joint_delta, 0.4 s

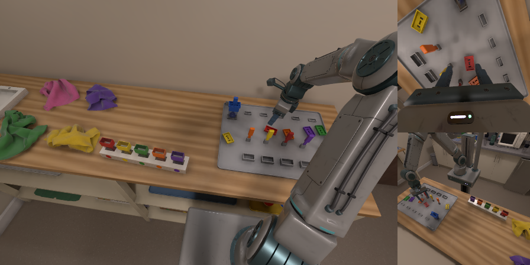R joints 29 36 23 100 -7 44 -71, 581 -79 976, 6 14 -99, 91 -41 0, 56. Torso joints 569. Base. Camera -2 161 1573, 60 9 -79, 15 -99 0

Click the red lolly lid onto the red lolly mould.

R506570490480474455458500 B500500500
